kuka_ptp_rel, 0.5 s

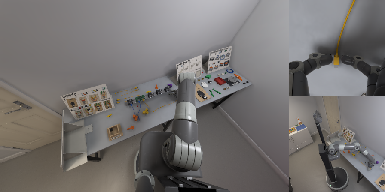R joints 11 83 -16 62 14 45 -92, 674 -226 23, 0 -1 -100, 68 73 -1, 18, tips 0 -22 158, 30 121 160, 0 20 160, -30 125 157. Torso joints 988. Base. Camera 11 159 1045, 56 2 -83, 4 -100 0

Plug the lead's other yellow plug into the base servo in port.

PTP_REL {A1 0.38, A2 2.55, A3 0.32, A4 -2.52, A5 -0.10, A6 -0.38, A7 0.39}
GRIP(18.3)
